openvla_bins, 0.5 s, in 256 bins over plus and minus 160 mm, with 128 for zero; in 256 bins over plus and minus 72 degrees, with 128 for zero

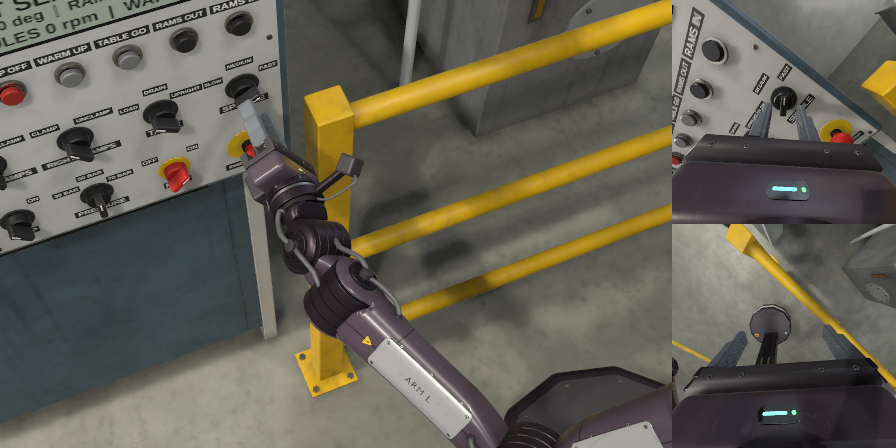R 207 -353 1172, -1 49 87, 38 -80 46, 110. L -103 -140 1249, -38 -81 45, 45 26 85, 34. Camera 2221, 1 -49 -87

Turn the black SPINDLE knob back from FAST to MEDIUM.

128 128 128 128 128 128 255 121 114 136 128 128 128 0
